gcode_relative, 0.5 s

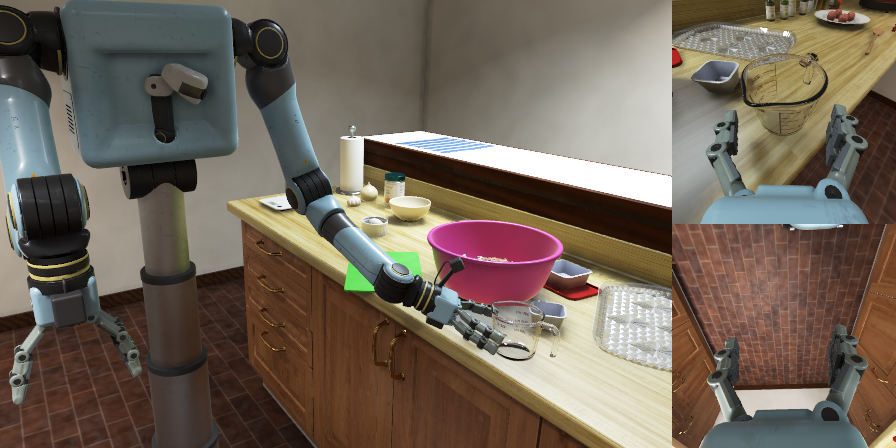R 515 -241 1100, 0 0 -100, 0 100 0, 104. L 518 518 958, 65 67 -36, 71 -70 -1, 104. Camera 1171 -272 1492, -81 50 -30, 53 85 0

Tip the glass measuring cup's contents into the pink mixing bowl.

T2 G91 G1 X-47.3 Y-50.9 Z44.4 A0.2 B0.0 C0.0 S104.0
